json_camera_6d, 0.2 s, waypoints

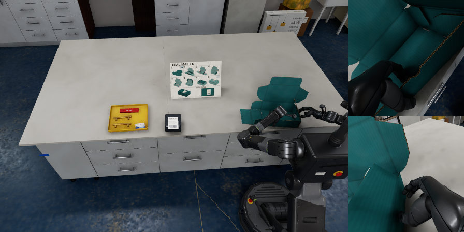R 970 -15 1863, -76 28 58, 29 -65 70, 40, tips 11 20 124, 24 76 126, 6 75 125, -10 40 66, -21 39 60. L 769 52 1858, -3 74 67, -31 63 -71, 42, tips 15 -13 125, 23 -69 124, 6 -73 123, -10 -41 64, -22 -39 59. Base. Camera 1466, 0 -65 -76
{"right": {"position": [0.970, -0.015, 1.863], "rotation": [-0.575, -0.707, -0.411, 0.294, -0.648, 0.703], "gripper": 0.040, "thumb": [0.011, 0.020, 0.124], "index": [0.024, 0.076, 0.126], "middle": [0.006, 0.075, 0.125], "ring": [-0.010, 0.040, 0.066], "little": [-0.021, 0.039, 0.060]}, "left": {"position": [0.769, 0.052, 1.858], "rotation": [0.950, 0.232, -0.208, -0.310, 0.635, -0.708], "gripper": 0.042, "thumb": [0.015, -0.013, 0.125], "index": [0.023, -0.069, 0.124], "middle": [0.006, -0.073, 0.123], "ring": [-0.010, -0.041, 0.064], "little": [-0.022, -0.039, 0.059]}, "base": [0.000, 0.000, 0.000]}

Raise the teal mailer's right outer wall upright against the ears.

{"right": {"position": [0.964, -0.013, 1.862], "rotation": [-0.567, -0.717, -0.405, 0.301, -0.638, 0.709], "gripper": 0.054, "thumb": [0.022, 0.006, 0.125], "index": [0.023, 0.076, 0.126], "middle": [0.006, 0.075, 0.125], "ring": [-0.010, 0.040, 0.066], "little": [-0.021, 0.039, 0.060]}, "left": {"position": [0.768, 0.063, 1.867], "rotation": [0.950, 0.236, -0.205, -0.309, 0.606, -0.733], "gripper": 0.045, "thumb": [0.015, -0.015, 0.125], "index": [0.023, -0.073, 0.125], "middle": [0.006, -0.076, 0.125], "ring": [-0.010, -0.041, 0.064], "little": [-0.021, -0.039, 0.058]}, "base": [0.000, 0.000, 0.000]}
